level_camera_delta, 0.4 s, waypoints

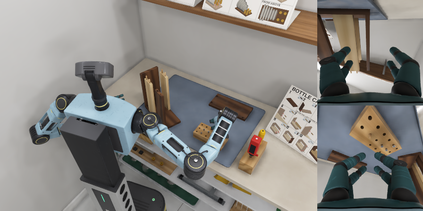R 236 1148 975, -6 86 50, -99 0 -13, 18, tips 18 -17 131, 19 17 131, -19 17 131, -19 -17 131. L -299 1173 1219, 85 0 53, -53 0 85, 86, tips 19 51 131, 19 -51 131, -19 -51 131, -19 51 131. Base. Camera 1291, -6 71 71, 100 8 0

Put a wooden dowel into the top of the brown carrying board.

R500564502500500500501i500500500m500500500r500501500 L500500500500500500501t500500500i500500500m500499500r500500500 B500500500
